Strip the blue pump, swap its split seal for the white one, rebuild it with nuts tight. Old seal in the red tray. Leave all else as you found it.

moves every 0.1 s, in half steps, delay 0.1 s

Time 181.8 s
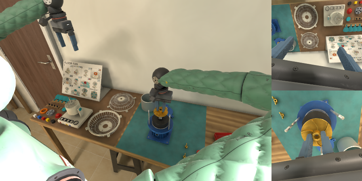C536 R523649401500600500407500537021e595560303 L410563435500600500422500562110e291548430

R500508498
R500508498
R499508496
R501508496
R501508496
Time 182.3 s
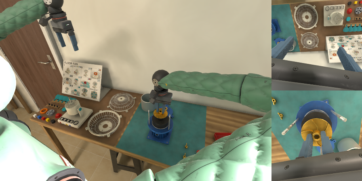C536 R522652401500600500407500537021e595562303 L410563435500600500422500562110e291548430

R500508498
R500508498
R500508498e498504511
R502508498
R502506498
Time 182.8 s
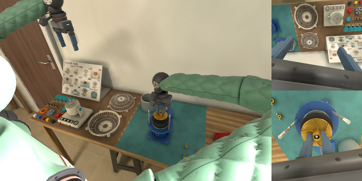C536 R522655401500600500407500537021e595562304 L410563435500600500422500562110e291548430

R501508496
R499508496
R499508496
R502508498
hold
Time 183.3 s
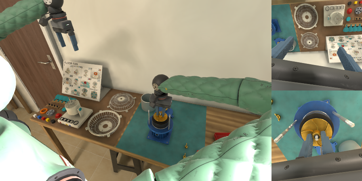C536 R522659401500600500407500537021e595564305 L410563435500600500422500562110e291548430

R500500498
hold
hold
R501498496500500500511
hold
hold
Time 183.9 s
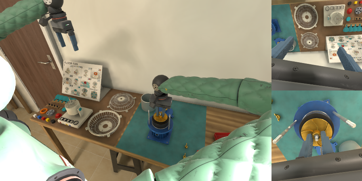C536 R522659401500600500407500537029e595564305 L410563435500600500422500562110e291548430

R500496498
R500486498
R501472496
R505450493
R512434488500500500508e501472482
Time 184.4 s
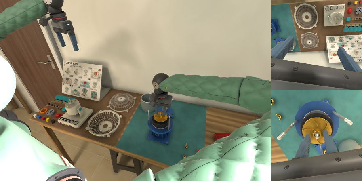C536 R523653401500600500407500537032e595562303 L410563435500600500422500562110e291548430

R530430474e507472460
R549438460e515484438
R567464446e520500423
R581486436e522514412
R583508433e522524410
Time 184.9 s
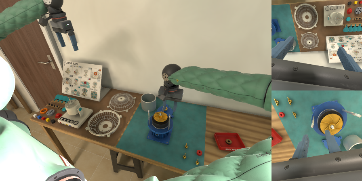C536 R537641389500600500407500537040e600558282 L410563435500600500422500562110e291548430

R581524436e518530415
R573542443e514536432
R569558446e512540437
R560568452e510542447
R556576453e508544456
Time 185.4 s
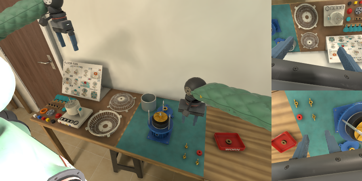C536 R557654374500600500407500537040e604568261 L410563435500600500422500562110e290548430

R555578455e505540462
R551578458e504538467
R542580465e504536477
R532580474e503532495
R517568484e503526507
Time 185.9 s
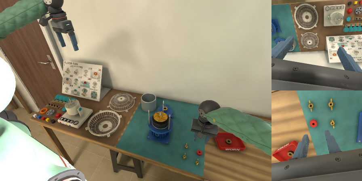C536 R570677364500600500407500537040e605578251 L410563435500600500422500562110e291548430

R507558493e503520518
R500538498
R500518500
R500508498
hold
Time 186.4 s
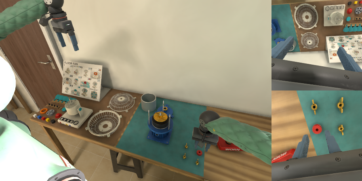C536 R571687363500600500407500537040e605581252 L410563435500600500422500562110e291548430

hold
hold
R498506498
R498516498
R500530500
R500540500
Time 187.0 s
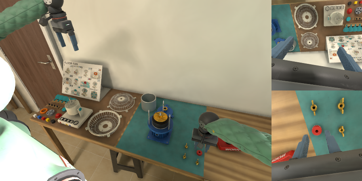C536 R571690364500600500407500537040e605583254 L410563435500600500422500562110e291548430

R500538498
R500526498
R498516498
hold
R500498498
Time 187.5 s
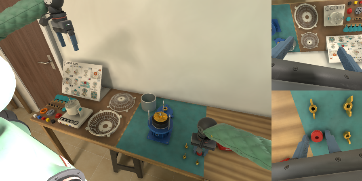C536 R571698364500600500407500537040e605586256 L410563435500600500422500562110e291548430

R500498498500500500475
R500498498
hold
hold
hold
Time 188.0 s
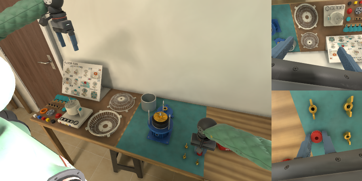C536 R571698364500600500407500537027e605586256 L410563435500600500422500562110e291548430

hold
R500486498
R500470498e499488506
R496448501e500476500
R489428504500496500500e498474502
R476412515500490500500e499470506
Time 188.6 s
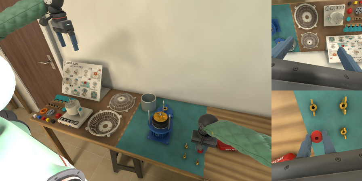C536 R570688364500600500407500536027e605581254 L410563435500600500422500562110e290548430

R468404522500484500500e498466521
R459402530500480500500e498462533
R453404533500478500500e496460544
R451406534500478500500e496462544
R454406535500480500500e494460546
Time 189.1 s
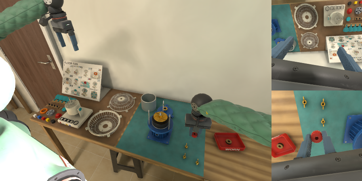C536 R559662373500600500402500518027e604571260 L410563435500600500422500562110e291548430

R450410536500480500500e492460554
R444416539500478500500e491462561
R436428547500478500500e488464576
R429448552500480502500e483468591
R422468560500480502500e480474599
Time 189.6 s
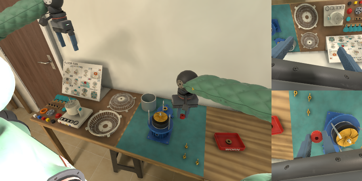C536 R543642385500600500400500498027e601559276 L410563435500600500422500562110e291548430

R418488562500480500500
R421506558500480500500
R434522547500482500500
R455536531e484514568
R476544515502496502500e490520545
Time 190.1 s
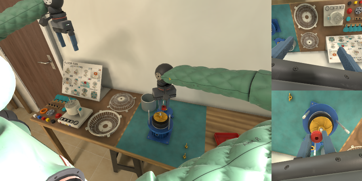C536 R524645400501600499402500483027e595558301 L410563436500600500422500562110e291548430

R491536504
R498522498
R500508498
R499502496
hold
